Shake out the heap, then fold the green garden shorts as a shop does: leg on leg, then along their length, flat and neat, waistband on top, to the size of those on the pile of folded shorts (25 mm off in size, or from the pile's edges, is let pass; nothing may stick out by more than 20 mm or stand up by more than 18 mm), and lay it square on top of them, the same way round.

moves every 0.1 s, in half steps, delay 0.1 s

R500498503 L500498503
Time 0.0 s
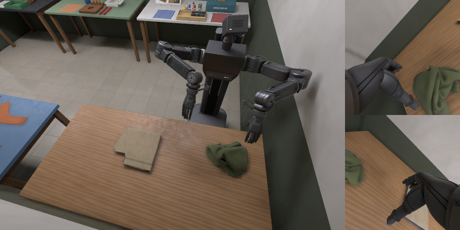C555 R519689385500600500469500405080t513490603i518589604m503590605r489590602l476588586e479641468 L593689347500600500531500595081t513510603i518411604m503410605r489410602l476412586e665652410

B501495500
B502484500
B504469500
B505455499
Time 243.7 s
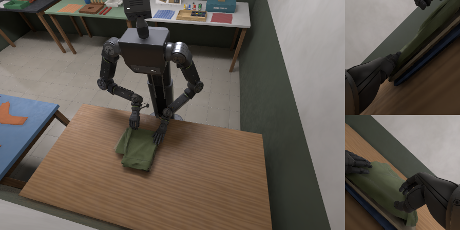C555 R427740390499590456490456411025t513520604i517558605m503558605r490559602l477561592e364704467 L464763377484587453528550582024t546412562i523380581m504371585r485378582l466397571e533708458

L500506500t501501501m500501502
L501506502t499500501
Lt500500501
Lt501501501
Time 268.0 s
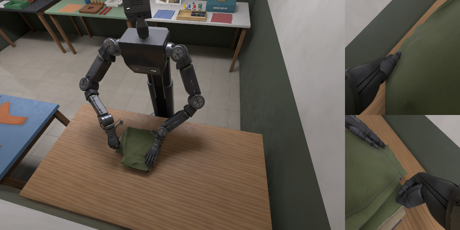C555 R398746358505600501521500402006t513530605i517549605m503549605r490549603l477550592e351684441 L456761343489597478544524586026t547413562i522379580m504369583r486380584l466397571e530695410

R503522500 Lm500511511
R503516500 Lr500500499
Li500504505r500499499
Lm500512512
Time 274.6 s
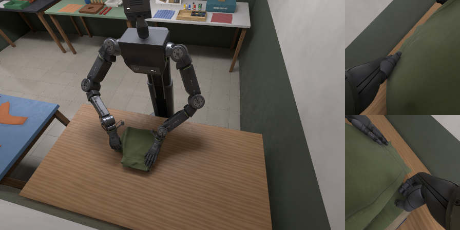C555 R399750359505600501521500402017t513524604i517555605m503554605r490555602l476556592e352686442 L455760343489597478544525586025t547413562i522380581m503371586r485378582l466397571e530695410

Rm499501501 Li499501501
R503504500i501500501
R503506500t500499501
Lm501518515
hold
R501506502500500500500
hold
Ri500502500m500502501
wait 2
R498506501t500499500
Rm501503502
R497506503 Li500500501
R494506505
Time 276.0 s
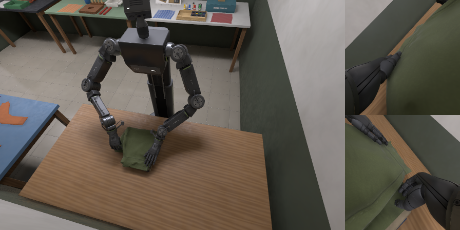C555 R399750359505600501521500402017t512524605i518554605m503554605r490555602l476556592e352686441 L456760343489597478544525586024t547413562i522380581m504371586r485378582l466397571e530695410

R491506505t500499500i500502500
R490508506 Li500500499m500517515r500501500
R488508508m499502501
R485508508t499498500 Li499501500
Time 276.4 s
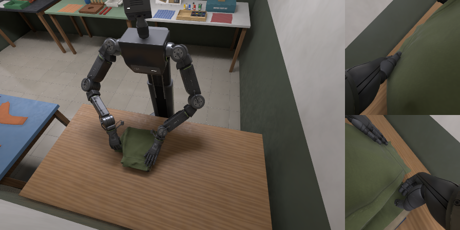C555 R398750359505600500521499402018t514525604i518556605m504555606r490555602l476556592e351685442 L456760343489597478544525586025t547413562i523379581m504371585r485379582l466397571e530695410

R484508509i500499500
R484508509 Li499501502m500518515r500501502
R484508509t499498500m499500501 Li500501502
R484508509i500498500m499499500 Lr501501501
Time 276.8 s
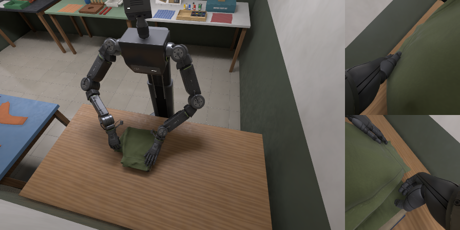C555 R397750360505600500522499402019t513524604i518556605m504557606r490555602l476556592e350685443 L456760343489597478544525586025t547413562i522379580m504371585r485379582l466397571e530695410

R485508508t499498500
R487508506t499500500r500499500l500499500 Lm499518515r501500500
R490508506t500506499i500497499m500497499r500495500l500495500
Rt501511497i499494498m500496499
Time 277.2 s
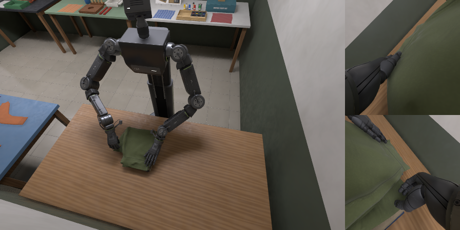C555 R395750361505600500521499402020t513523604i518555606m504557605r490555602l476556592e349685444 L456760343489597478544525586025t547413562i522379581m504371585r485379582l466397571e530695410

Rt501512497i499493498m500496499 Lr501500501
hold
Rt500503500i500498500r500499500 Li500501501r501500501
Rt499498501r500499500l500499500
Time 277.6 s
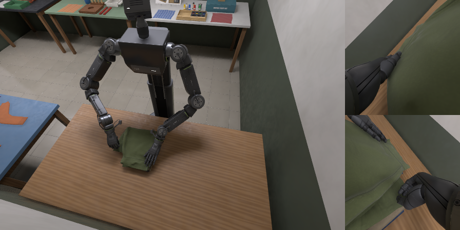C555 R394750361505600500521499402004t514535601i517549604m504554604r490550602l476552592e349685444 L456760343489597478544525586025t547413562i522379581m504371586r485378582l466397571e530695410

Rt499496502i500501501r500498500l500498500
R497504503t499495502i500502501m500499501r500499500l500499500 L502508506
R497498503t499490502i500508501m499504501r500507501l500506501 L502502506i500501501r501500499
R495490504t499481502i501516501m499512501r500513501l499513501 L502492506
R497476503t500478501i500520501m500516501r500516500l500516500 L502474506r500500499
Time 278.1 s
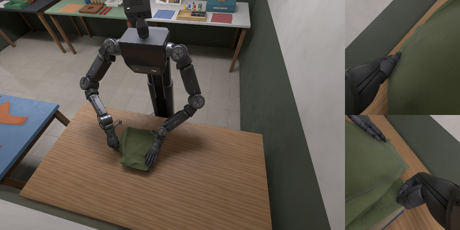C555 R394750361505600501521500402013t513528604i517553605m504556605r490552603l476554593e349684445 L456760343489597478544524586024t547413562i522380582m503372587r485379583l466397571e530694410

R497462503t500483500i500517500m500514500r500516499l500512499 L502462509504500499500m500515513r500500499
R501456504496500498500i500509500l501510499 L501458513501498502500i500499499m500511509r500501500
R504456507490498498500t500497500i500502500m500502500 L499460520497498503500r499497496
R504462510482496497500 L497466530491496505500
